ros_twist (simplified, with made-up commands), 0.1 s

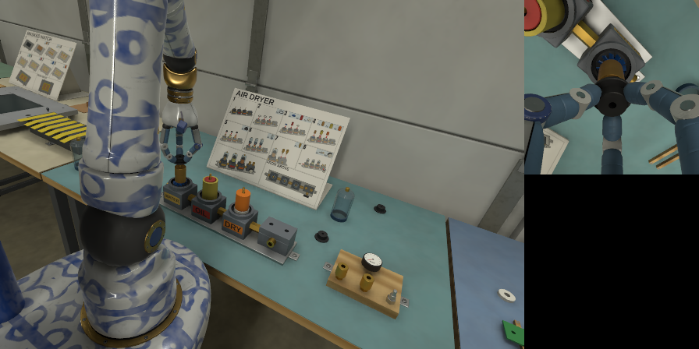R 376 184 154, -1 1 -100, -26 97 1, 22, tips 0 -18 146, 18 10 147, -16 10 147. Base. Camera -152 -301 510, 80 36 -48, 47 -87 13

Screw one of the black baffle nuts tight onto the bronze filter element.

twist: {linear: {x: -0.002, y: -0.001, z: -0.028}, angular: {x: 0.00, y: 0.00, z: 0.00}}
gripper: {position: 0.008}
thumb: {thumb_x: 0.000, thumb_y: 0.000, thumb_z: 0.000}
index: {index_x: 0.000, index_y: 0.000, index_z: 0.000}
middle: {middle_x: 0.000, middle_y: 0.000, middle_z: 0.000}
cmd_vel: {linear: {x: 0.000, y: 0.000}, angular: {z: 0.00}}
